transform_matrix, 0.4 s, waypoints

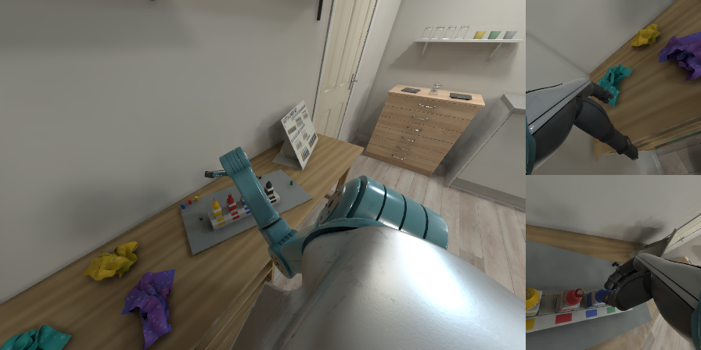R 429 -474 909, 0 0 -100, 38 -93 0, 8, tips 15 35 124, 24 58 125, 6 58 125. L 374 179 914, -6 0 -100, -100 0 6, 96, tips 15 12 123, 21 -106 124, 4 -106 125. Base. Head -60 38. Camera 113 -75 1370, 39 -68 -61, -87 -50 0
right matrix: 0.925 0.379 -0.003 0.429 0.379 -0.925 0.000 -0.474 -0.003 -0.001 -1.000 0.909; gripper: 0.008; thumb: 0.015 0.035 0.124; index: 0.024 0.058 0.125; middle: 0.006 0.058 0.125
left matrix: -0.001 -0.998 -0.062 0.374 -1.000 0.001 0.001 0.179 -0.001 0.062 -0.998 0.914; gripper: 0.096; thumb: 0.015 0.012 0.123; index: 0.021 -0.106 0.124; middle: 0.004 -0.106 0.125
base: 0.000 0.000 0.000
head: -1.048 0.662

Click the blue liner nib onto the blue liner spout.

right matrix: 0.925 0.379 -0.004 0.429 0.379 -0.925 0.000 -0.474 -0.003 -0.001 -1.000 0.909; gripper: 0.019; thumb: 0.015 0.029 0.124; index: 0.024 0.064 0.125; middle: 0.006 0.065 0.125
left matrix: -0.001 -0.998 -0.061 0.374 -1.000 0.001 0.001 0.179 -0.001 0.061 -0.998 0.914
